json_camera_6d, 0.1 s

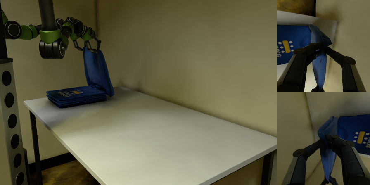R -272 -277 1657, 40 76 51, -70 61 -36, 1, tips 0 -7 143, 12 10 146, -12 11 146. L -395 -317 1822, 40 76 51, 71 -61 36, 1, tips 0 10 143, 12 -8 145, -12 -8 145. Base. Camera 475, -1 -97 -24
{"right": {"position": [-0.272, -0.277, 1.657], "rotation": [0.588, 0.216, -0.780, -0.704, 0.611, -0.361], "gripper": 0.001, "thumb": [0.000, -0.007, 0.143], "index": [0.012, 0.010, 0.146], "middle": [-0.012, 0.011, 0.146]}, "left": {"position": [-0.395, -0.317, 1.822], "rotation": [-0.587, -0.219, 0.780, 0.705, -0.611, 0.360], "gripper": 0.001, "thumb": [0.000, 0.010, 0.143], "index": [0.012, -0.008, 0.145], "middle": [-0.012, -0.008, 0.145]}, "base": [0.000, 0.000, 0.000]}

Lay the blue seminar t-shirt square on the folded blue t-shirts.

{"right": {"position": [-0.288, -0.266, 1.647], "rotation": [0.587, 0.215, -0.780, -0.704, 0.611, -0.362], "gripper": 0.000, "thumb": [0.000, 0.015, 0.130], "index": [0.012, -0.010, 0.136], "middle": [-0.012, -0.010, 0.136]}, "left": {"position": [-0.410, -0.306, 1.813], "rotation": [-0.587, -0.218, 0.779, 0.705, -0.611, 0.360], "gripper": 0.000, "thumb": [0.000, -0.012, 0.131], "index": [0.012, 0.010, 0.136], "middle": [-0.012, 0.011, 0.136]}, "base": [0.000, 0.000, 0.000]}
